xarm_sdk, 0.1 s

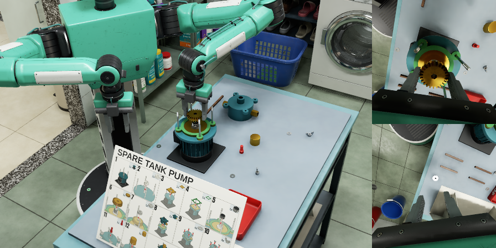R 539 -103 259, 0 0 -100, 38 93 0, 42. L 490 173 193, 0 1 -100, 70 71 1, 57. Base. Camera 1651 -279 1123, -74 27 -61, 37 93 -4
right.set_servo_cartesian([538.8, -102.5, 259.2, -180.0, 0.0, 157.8])
right.set_gripper_position(322)
left.set_servo_cartesian([490.1, 173.0, 193.2, 179.6, -0.2, 135.5])
left.set_gripper_position(442)
base.move(0.0, 0.0, 0.0)

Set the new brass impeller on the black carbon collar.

right.set_servo_cartesian([538.7, -102.5, 259.2, -179.9, 0.0, 157.7])
left.set_servo_cartesian([489.3, 172.3, 181.3, 179.6, -0.1, 135.5])
left.set_gripper_position(370)
base.move(-0.1, 0.0, 0.0)
